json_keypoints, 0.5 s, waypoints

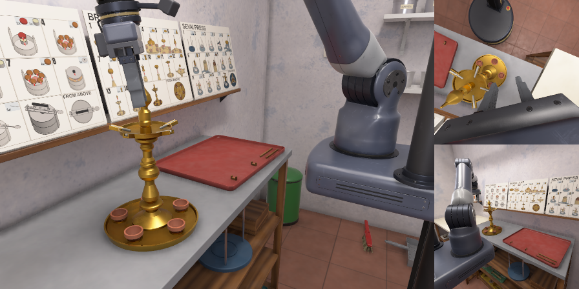R 392 451 341, -11 -10 -99, -66 75 -1, 41. Base. Camera 1 829 427, 49 -81 -31, -85 -52 0
{"arm": {"points": [405.0, 463.2, 459.6, 412.2, 428.4, 341.0, 372.3, 473.9, 340.7]}, "base": [0.0, 0.0, 0.000]}

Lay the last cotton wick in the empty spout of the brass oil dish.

{"arm": {"points": [350.3, 481.2, 446.7, 350.9, 445.5, 328.1, 318.2, 496.4, 328.1]}}
